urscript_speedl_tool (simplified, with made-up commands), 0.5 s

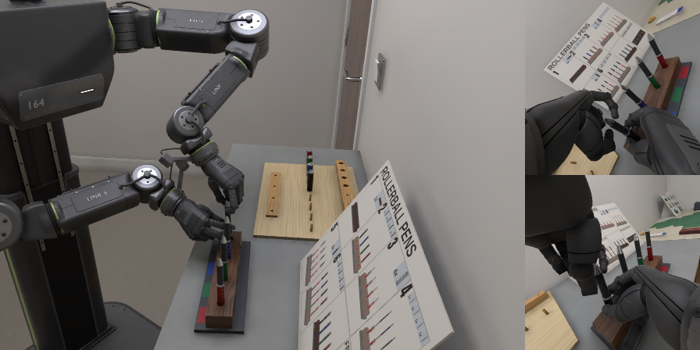R -65 544 786, 80 53 28, 32 0 -95, 7, tips 12 29 104, 21 48 105, 4 50 106, -9 36 47, -18 35 43. L -65 499 787, 9 100 -1, -85 8 52, 0, tips 5 -31 90, 25 -51 91, 6 -37 59, -8 -33 55, -18 -33 49. Base. Camera 616, 1 46 89, 100 -2 0

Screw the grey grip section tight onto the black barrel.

right: speedl(in_tool([0.000, 0.000, 0.000, 0.00, 0.00, 0.00]), a=5)
right: rq_move(255)
right: set_thumb([0.000, 0.000, 0.000])
right: set_index([0.000, 0.000, 0.000])
right: set_middle([0.000, 0.000, 0.000])
right: set_ring([0.000, 0.000, 0.000])
right: set_little([0.000, 0.000, 0.000])
left: speedl(in_tool([0.000, 0.000, 0.000, 0.00, 0.00, 0.00]), a=5)
left: rq_move(255)
left: set_thumb([0.019, -0.014, -0.006])
left: set_index([-0.014, 0.012, -0.006])
left: set_middle([0.000, 0.000, 0.000])
left: set_ring([0.000, 0.000, 0.000])
left: set_little([0.000, 0.000, 0.000])
set_base([0.000, 0.000, 0.000])
